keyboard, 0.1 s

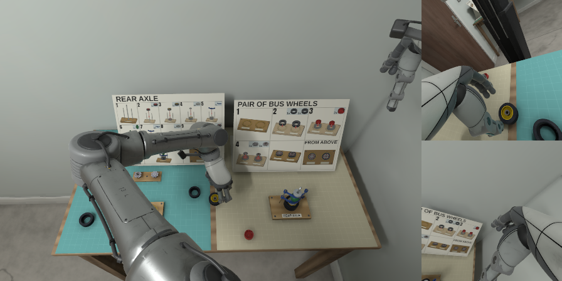R 372 354 410, 0 100 0, 40 0 92, 104, tips 9 -10 133, 25 112 135, 7 113 135, -11 113 131. L 15 835 399, 0 100 0, -54 0 84, 57, tips 13 -14 134, 25 -87 135, 7 -87 136, -11 -43 71. Base. Camera 908, -1 80 60, 100 1 0

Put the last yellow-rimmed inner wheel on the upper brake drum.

L> a1 f10
